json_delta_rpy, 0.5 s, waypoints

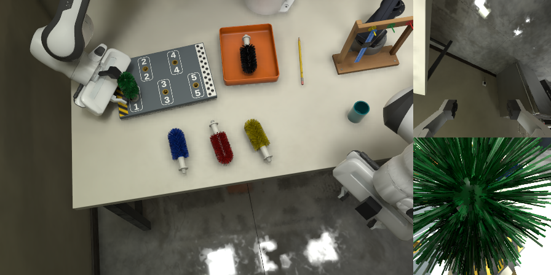R 639 -419 55, -30 79 -53, 93 36 0, 33. L 516 263 170, 40 -9 -91, 10 99 -5, 70. Camera 826 150 1013, -23 -29 -93, -68 73 -6

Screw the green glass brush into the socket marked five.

{"right": {"position": {"x": -15.8, "y": -1.1, "z": 2.0}, "rotation": {"roll": 0.2, "pitch": -0.6, "yaw": -43.9}}, "left": {"position": {"x": 0.4, "y": 0.6, "z": -0.1}, "rotation": {"roll": 0.0, "pitch": -0.2, "yaw": -0.1}}}
